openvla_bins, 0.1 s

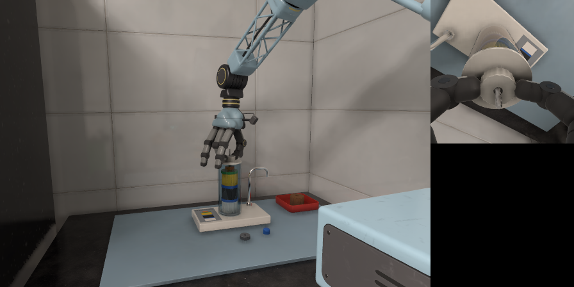R 46 55 969, -4 100 7, -63 3 -78, 33, tips 0 -34 158, 30 95 176, 0 23 159, -30 94 176. Camera 415, -1 -99 -13

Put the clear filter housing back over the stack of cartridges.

128 128 128 128 130 128 31 128 126 129 128 128 128 128 134 130 128 128 128
